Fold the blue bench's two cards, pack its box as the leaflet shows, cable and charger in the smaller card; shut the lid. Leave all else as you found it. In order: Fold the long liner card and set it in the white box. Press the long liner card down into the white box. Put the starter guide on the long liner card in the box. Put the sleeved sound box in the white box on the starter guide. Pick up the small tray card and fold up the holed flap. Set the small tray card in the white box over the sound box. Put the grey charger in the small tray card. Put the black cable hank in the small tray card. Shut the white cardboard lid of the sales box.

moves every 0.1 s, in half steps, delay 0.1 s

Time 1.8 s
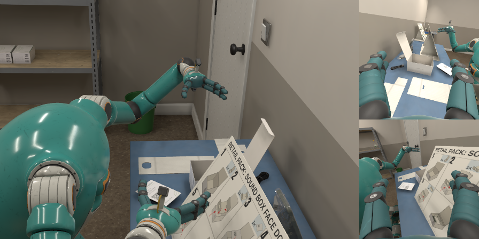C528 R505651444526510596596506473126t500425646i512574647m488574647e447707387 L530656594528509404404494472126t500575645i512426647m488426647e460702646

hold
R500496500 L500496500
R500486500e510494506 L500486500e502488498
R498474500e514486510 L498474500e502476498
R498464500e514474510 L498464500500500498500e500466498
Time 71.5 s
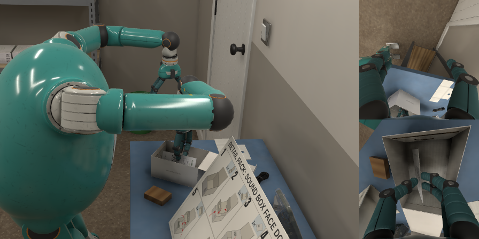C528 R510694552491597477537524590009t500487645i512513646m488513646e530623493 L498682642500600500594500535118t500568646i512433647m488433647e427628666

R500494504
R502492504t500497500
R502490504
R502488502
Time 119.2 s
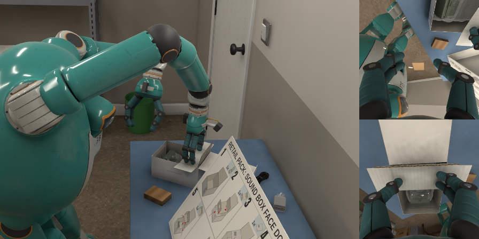C528 R523688547500600500460500408070t500456646i512543647m488543647e494582498 L479664550483590460592500460059t500539645i512462646m488462647e471641640

R499526498
R499528498
R499524496t500498501
R499518498
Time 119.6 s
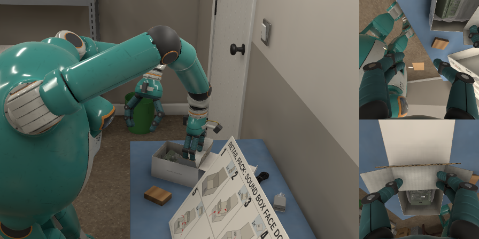C528 R524690548501600501461501408069t500457644i512543647m488543647e495583498 L479665549483590460592500460059t500539645i512462646m488462647e471641640

hold
Rt500496501
Rt500495501i500502500
Rt500494501
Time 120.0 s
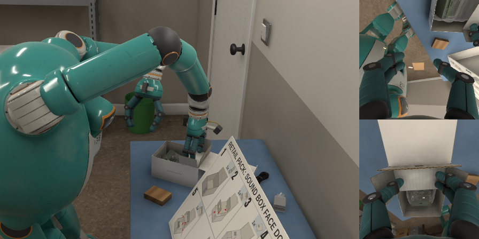C528 R524690548501600501461501408065t500459645i512541647m488541647e495583498 L479665549483590460592500460059t500539645i512462646m488462647e472641640

R498520494i500503500m500503500
R498526494t500493501i500504500
R498532494m500504499
R498536494t500492501
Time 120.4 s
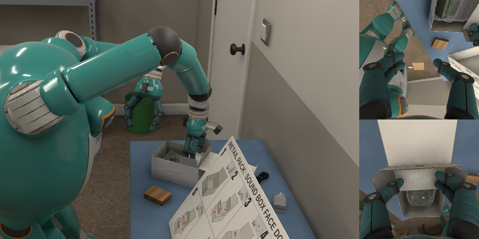C528 R524690548501600501461502408065t500459645i512541647m488541647e495583498 L479664549483590460592500460059t500539645i512462646m488462647e471641640

R498538494t500491501i500505500
R498538494497502503500t500490501m500505500
Rt500489501
Rt500488501m500506500
Rt500487501i500505500
Rt500486501m500506500
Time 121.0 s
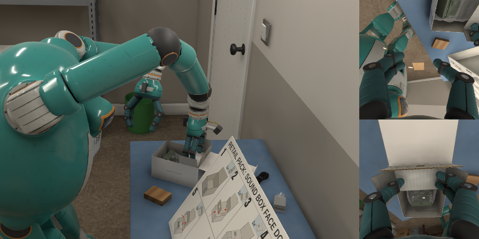C528 R524690548502600502461502408065t500460645i512542646m488541646e495584498 L479665549483590460592500460059t500539645i512462646m488462647e471641640

Rt500485501
Rt500484501
Rm500507501
Rt500483500i500506500
Rt500482500
Rt500481500m500508500
R498540494
R498542494t500480500
Rt500479499i500507500m500509500
hold
Rt500478499i500508500m500510500
Rt500477499
hold
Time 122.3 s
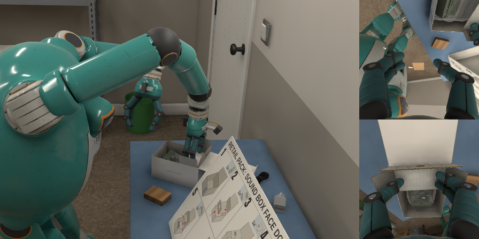C528 R524690548502600501461502408065t500459645i512541647m488541647e495584498 L479664549483590460592500460059t500539645i512462646m488462647e472641640

R496536495i500509501m500511500
R496528495t500476499
R496522495
R496516495t500483500i500505500m500506500
R496508495t500502500i500497499m500497499
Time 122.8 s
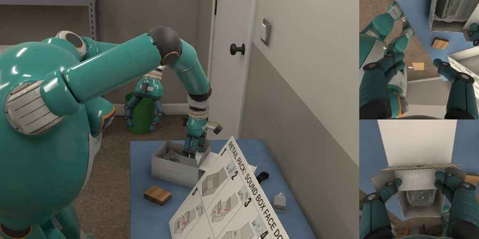C528 R524690548501600501460502408069t500454646i512540647m488540647e495583498 L479664549483590460592500460059t500539645i512462646m488462647e472641640

R497504497t500513499i500489498m500489498
R497502499t500524496i500482496m500482496
Rt500526495i500481496m500480496
R498508501t500523494i500480496m500480496
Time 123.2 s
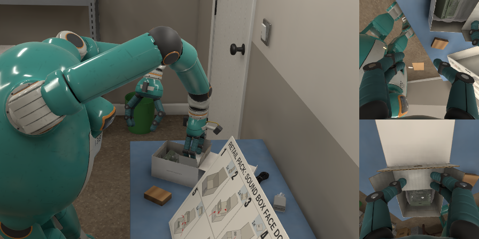C528 R523690547501600500460500408033t500474643i512524644m488524644e495583498 L479664550483590460592499460059t500539645i512462646m488462647e472641640

R498516501t500495503i500504503m500504503
R500516500t500498504i500500504m500501504
R500508500t500503504m500502503
Ri500497501
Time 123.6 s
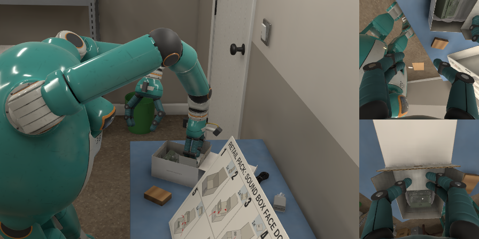C528 R523692547500600500460500408026t500478645i512521647m488521647e495584499 L479664550483590460592499460059t500539645i512462646m488462647e472641640

R500500500t500505500i500495500m500495500 L500500500
R500506500t500503500i500494500m500495500
R499514498
R499524498501500504500t500508497i500495498m500496498
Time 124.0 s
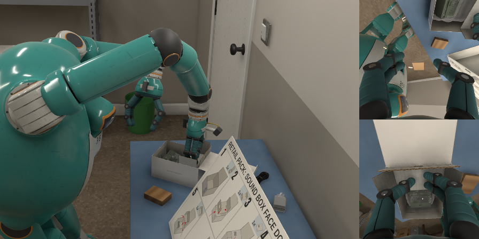C528 R523692547500600500460500408014t500484646i512515647m488516646e495585499 L479664550483590460592499460059t500539645i512462646m488462647e472641640

R500524500502500506500t500515494i500489496m500490496
R500524500505500509500t500516493i500489495m500489496
R500522500506500511500t500494503i500503502m500501502
R501524497506500511500i500508503
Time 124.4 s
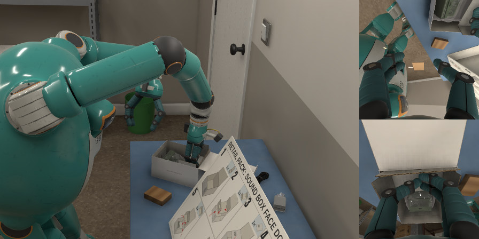C528 R523697547494600503460500408000t500496641i512507644m488508644e498590497 L479664550483590460592499460059t500539645i512462646m488462647e472641640

R502524499506500511500i500507503m500506503
R502524499506500513500t500495501i500504501
R502522499504500513500i500501500
R500506500503500510500
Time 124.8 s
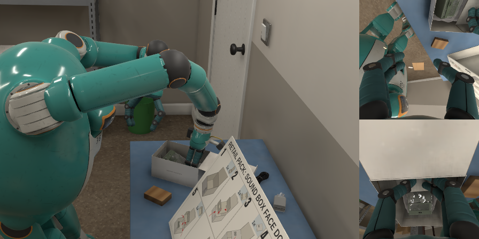C528 R524701547486599506460500408011t500485645i512514647m488513646e501598493 L479664550483590460592499460059t500539645i512462646m488462647e472641640

R498482501
R496460501499500496500m500501500
R497444503497500490500
R492434502493500483500
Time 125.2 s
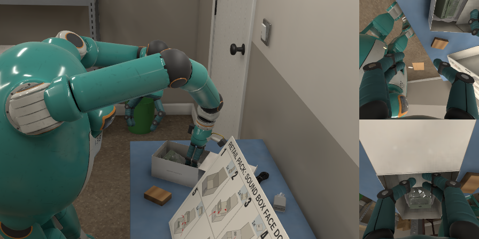C528 R523694547487599506460500408012t500485645i512514646m488514647e500591492 L479664550483590460592500460059t500539645i512462646m488462647e472641640

R492422502488500474500
R494440502490500480500
R496474501
hold
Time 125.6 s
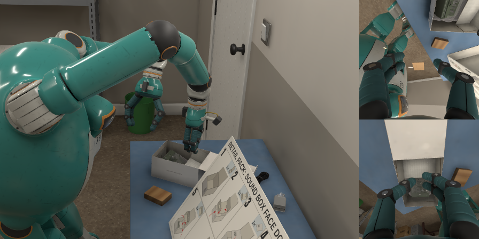C528 R522682548500600500460500408012t500485645i512514646m488514647e494578496 L479664550483590460592500460059t500539645i512462646m488462647e472641640

R502502499500498500500
hold
hold
B500499505
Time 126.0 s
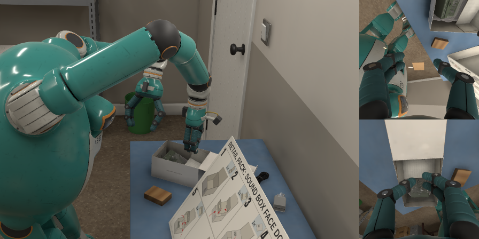C528 R522682548500600500461500408012t500485645i512514646m488514647e494578496 L479664550483590460592500460059t500539645i512462646m488462647e472641640

B502496517
B503492532
B505488546
B506485557
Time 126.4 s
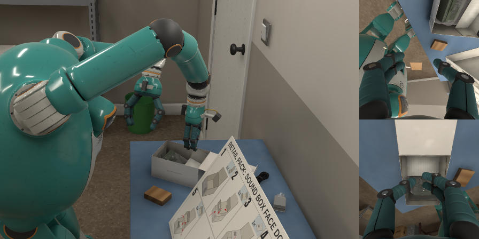C528 R521682555500600500469500405012t500485645i512514646m488514647e498578500 L479664553486590458595500468059t500539645i512462646m488462647e463641642

B507484565
B508483571
B508482572
B507483570
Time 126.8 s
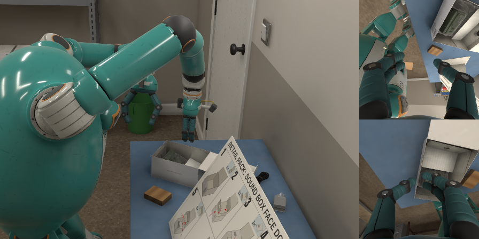C528 R518682570500600500489500401012t500485645i512514646m488514647e505578512 L476664559495590457599500488059t500539645i512462646m488462647e443641643

B507484565
B506486555
B505489545
B503492531
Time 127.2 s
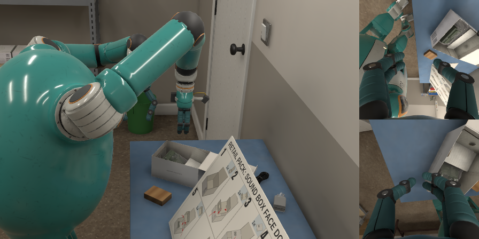C528 R512682582500600500506500400012t500485645i512514646m488514647e510578523 L473664564503590456600500505059t500539645i512462646m488462647e426641641

B502496516
hold
hold
hold
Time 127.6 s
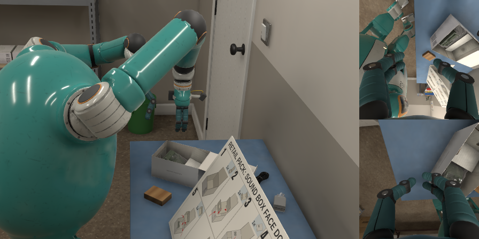C528 R511682584500600500509500400012t500485645i512514646m488514647e511578524 L473664565504590457600500508059t500539645i512462646m488462647e423641641

hold
R505498493500498500500t500499500i500501500m500501500
R531490467498484498500t500490500i500510500m500510500
R557480437497470495500t500482500i500518500m500518500
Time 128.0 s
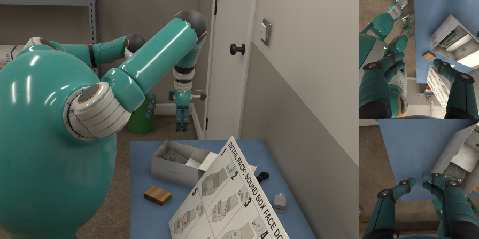C528 R514681581501600499513499401016t500483645i512516646m488516647e512577522 L473664565504590456600500508059t500539645i512462646m488462647e423641641

R570476422497464495500t500481500i500519500m500519500
R572476420495462495500
R572476422495462495500t500494500e533478431
R571476424495462495500e538484420
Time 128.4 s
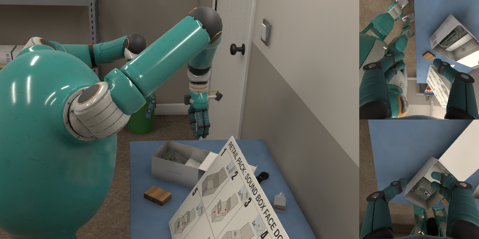C528 R529676563505600497540495408053t500464645i512534646m488534647e521572507 L473664565504590457600500508059t500539645i512462646m488462647e423641641

R570476422495462495500e543496414
R572478420495462495500e539500412
R574474420495462495500e536506405
R572472422495462493500e528506406
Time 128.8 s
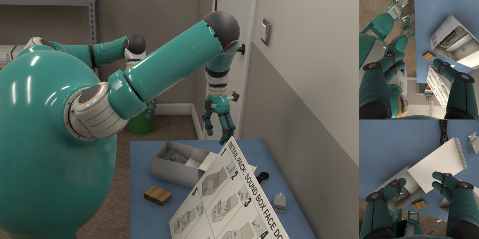C528 R545671546509599496564491424054t500464645i512535646m488535647e530571487 L473664565504590457600500508059t500539645i512462646m488462647e424641641

R570476422495464495500
R572478422495464495500e517514410
R573488424495462493500e516522416
R570502432495462493500e511522433
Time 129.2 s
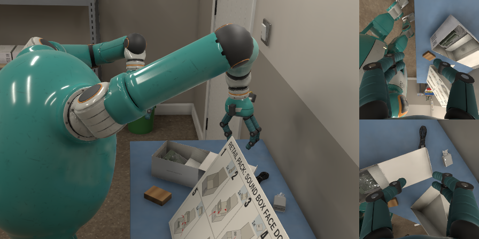C528 R560666529515599496582486445054t500464645i512535646m488535647e534574468 L473664565504590457600500508059t500539645i512462646m488462647e423641641

R568526440495468495500e511526455
R568542452494474497500e513534472
R566570462494478497500e523556484
R565590468496480497500
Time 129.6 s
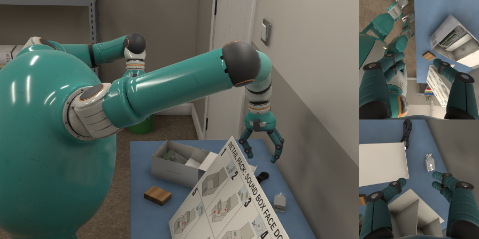C528 R574675518518598495591482464054t500464645i512535646m488535647e537583461 L473664565504590457600500508059t500539645i512462646m488462647e423641641

R567600470496482497500
R562592475497482495500
R536562484
R511522496500496498500
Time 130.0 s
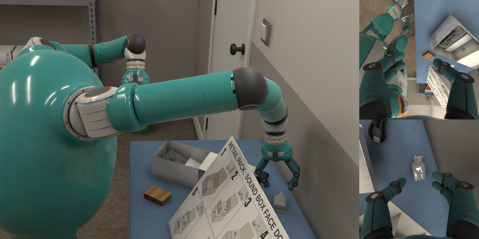C528 R586694512519598494595480475054t500464645i512535646m488535647e542595463 L473664565504590457600500508059t500539645i512462646m488462647e423641641

hold
hold
R503522496500502500500
R505544495500504500500
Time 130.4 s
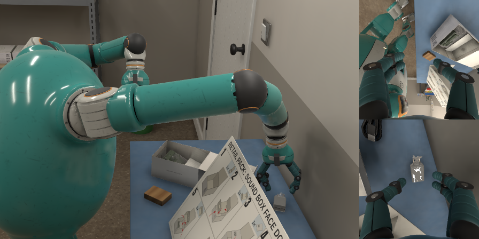C528 R587695512520598495595479475054t500464645i512535646m488535647e542596463 L473664565504590457600500508059t500539645i512462646m488462647e423641641

R503554494
R504546499
R504538499
R502526500
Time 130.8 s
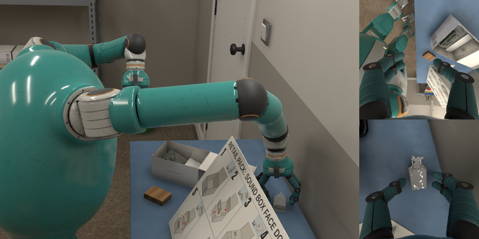C528 R587706511520598494594479474054t500464645i512535646m488535647e543603466 L473664565504590457600500508059t500539645i512462646m488462647e423641641

R500514498
hold
Rt500504501i500495500m500495500
Rt500504501
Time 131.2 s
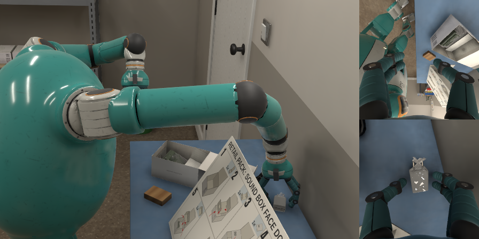C528 R587706511519598495595480474052t500466645i512534646m488534647e543603466 L472664565504590457600500508059t500539645i512462646m488462647e423641641

Rt500504501m500495500
Rt500504500i500495500m500495500
Rt500505500i500495500m500495500
Ri500495500m500495500
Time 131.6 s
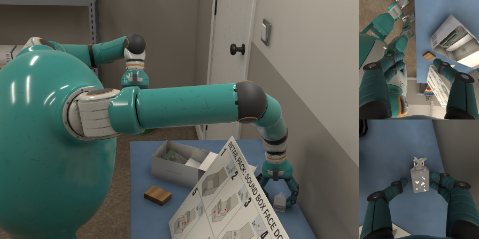C528 R587706512519598495595481474043t500468645i512528646m488528647e543603466 L472664565504590456600500508059t500539645i512462646m488462647e423641641

Ri500495500m500495500
Rt500504501i500495500m500495500
Ri500495500m500495500
Rt500504500i500495500m500495500
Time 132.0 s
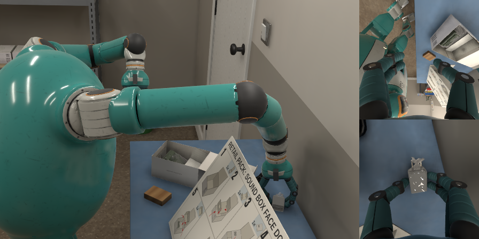C528 R587706512519598495595480474035t500471645i512523647m488523647e543603466 L472664565504590457600500508059t500539645i512462646m488462647e423641641

Rt500501500i500499500m500499500
Rt500510498i500494498m500493498
Rt500519494i500488495m500487495
Rt500525491i500483494m500482493
Rm500483494
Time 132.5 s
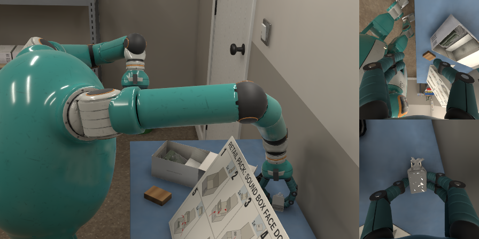C528 R587707512519598495595480474031t500473645i512521646m488521646e543603466 L472664565504590457600500508059t500539645i512462646m488462647e423641641

Ri500483494m500483494
hold
hold
R503488496e498486502 L530500534
R501466496 L560500568
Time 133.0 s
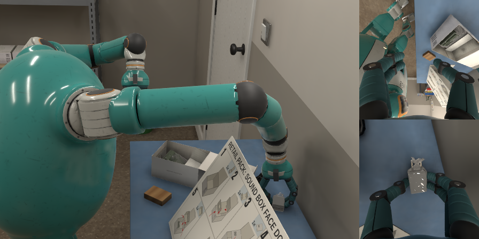C528 R587706511520598494594480474030t500474645i512521646m488521646e543602466 L475664568504590457600500508059t500539645i512462646m488462647e423641641

R491436496 L571500585
R476420489498502498500 L567502584
R452414477497504495500 L568500582
R430418470497504493500e473448430 L565500577
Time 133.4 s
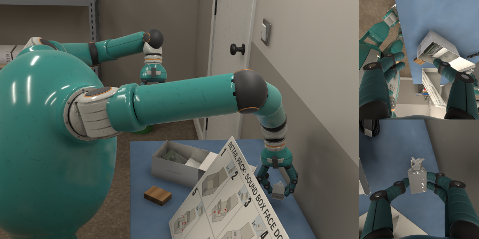C528 R582690509522597494594477473030t500474645i512521646m488521646e540591458 L490664586503590456600500508059t500539645i512462646m488462647e424638641

R420430483497504493500 L542502549
R416446502495506493500
R410468532495506493500
R406484555497504493500
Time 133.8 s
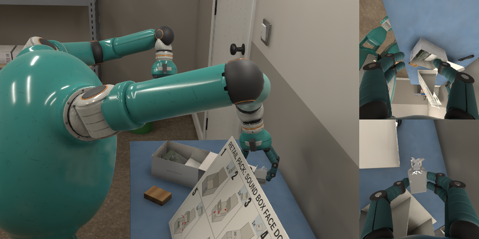C528 R564678509527596491591471470030t500474645i512521646m488521646e536584452 L495664592503590457600500508059t500539645i512462646m488462647e426637640

R405496570497504493500
R404502575497506493500e503482604
R403504579497506493500
R406504578497504493500 L500500502
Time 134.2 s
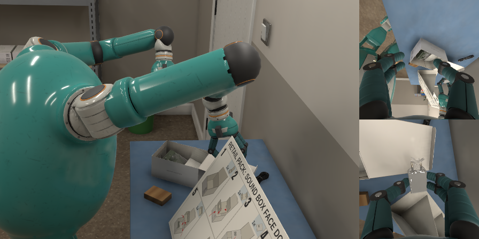C528 R544678525533594488588465468030t500474645i512521646m488521646e537580472 L495665592503590457600500508059t500539645i512462646m488462647e426638641

R403504579497504493500
R405504580497506493500e470500625
R408504578497506495500e458502622
R413502573497504495500
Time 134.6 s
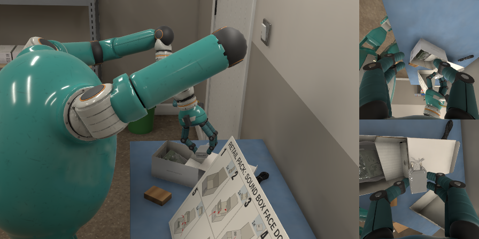C528 R524678543537591484585459465030t500474645i512521646m488521646e530580499 L495664592504590457600500508059t500539645i512462646m488462647e426637641

R443502544
R479502514
R500502500502500500500
hold
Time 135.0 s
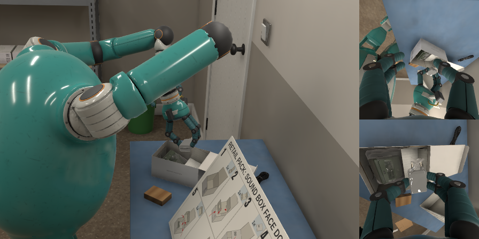C528 R517679548539591484584458465030t500474645i512521646m488521646e526581508 L495664592504590457600500508059t500539645i512462646m488462647e426638641

R502500500
hold
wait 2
R502500500
hold
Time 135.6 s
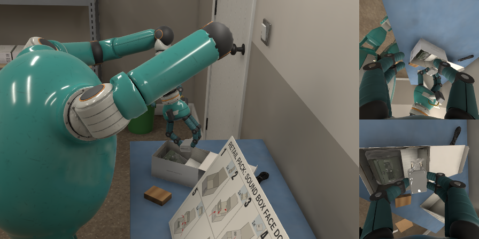C528 R517679548538591484584458465030t500474645i512521646m488521646e527581507 L495664592504590457600500508059t500539645i512462646m488462647e426638641

hold
hold
R503524496
R505550495500502500500
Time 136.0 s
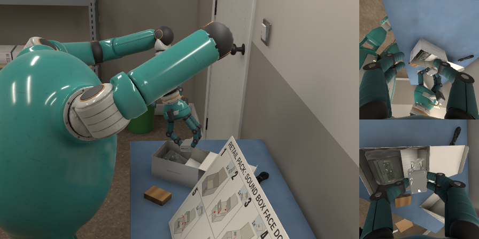C528 R517680548539591484584458465030t500474645i512521646m488521646e527582508 L495664592504590457600500508059t500539645i512462646m488462647e426637641

R505562495
R507556497
R505548497
R503540496500502500500
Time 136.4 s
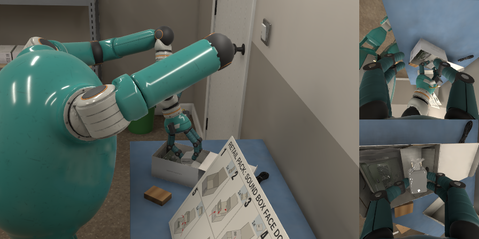C528 R519693547538591483583458464030t500474645i512521646m488521646e529591511 L495665592504590457600500508059t500539645i512462646m488462647e426638641

R503530496
R502522498t500517495i500487496m500487496
R502512500t500506499i500496499m500495499
Rt500499500i500501500m500501500
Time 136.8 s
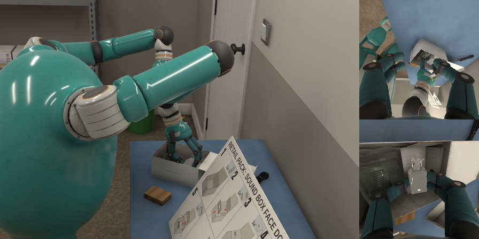C528 R519697547538591483583458464031t500474644i512522646m488522646e529594512 L495664592504590457600500508059t500539645i512462646m488462647e426637641

R500504500t500497500i500501500m500501500
R498502502t500496500i500501499m500502499
hold
R496498501t500496501
